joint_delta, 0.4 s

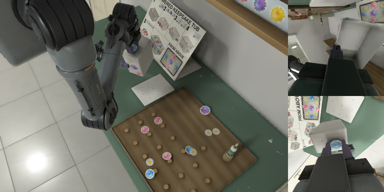R joints -4 6 -35 126 8 -103 97, 362 -46 259, 24 15 -96, -89 -35 -28, 37. L joints -10 15 -22 80 -47 25 153, 342 -17 141, 38 -92 1, 89 37 28, 2. Torso joints 607. Base. Camera -89 -654 923, 38 45 -81, 76 -66 -1

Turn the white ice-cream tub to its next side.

R495500500486501519498497 L500500500499500501499499 B500500500
